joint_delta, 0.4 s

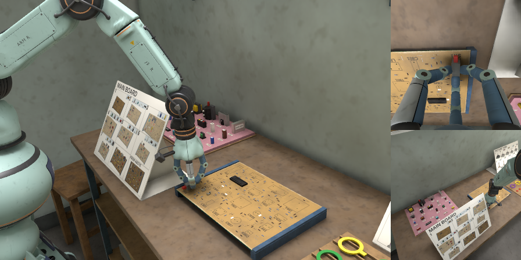R joints 33 50 96 7 28 -100, 437 -296 55, 3 -1 -100, 49 87 1, 13, tips 0 -15 146, 14 8 146, -11 6 145. Torso joints 311. Base. Camera 8 -1124 626, 44 80 -40, 85 -52 -9

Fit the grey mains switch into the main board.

R499506499501495500487t500507497i495493497m501498499 B500500500
